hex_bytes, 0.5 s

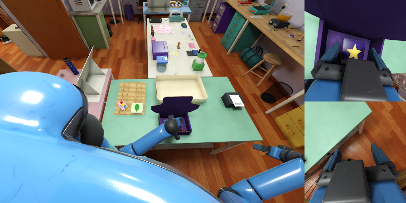R 620 663 120, 20 91 37, 88 0 -47, 94. L 148 746 340, 23 81 54, 96 -29 4, 94. Base. Head 28 56. Camera 838, 0 83 56, 100 0 0

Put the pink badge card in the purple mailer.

80080080080080080000088974D6ED9366F97BF28D800800800800800
